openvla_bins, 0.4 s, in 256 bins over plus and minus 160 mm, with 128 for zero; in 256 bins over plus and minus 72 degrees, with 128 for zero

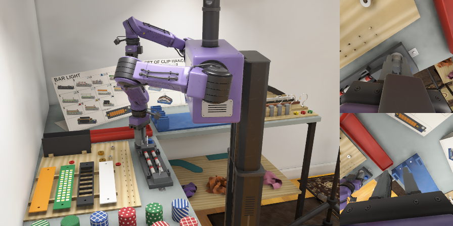R -179 -221 1731, 1 93 36, 21 -36 91, 32. L -133 125 1566, 1 94 35, 51 -31 80, 21. Base. Camera 1540, -1 -93 -36

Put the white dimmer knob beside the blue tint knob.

128 128 128 128 128 128 86 128 128 128 128 128 128 170 128 128 128
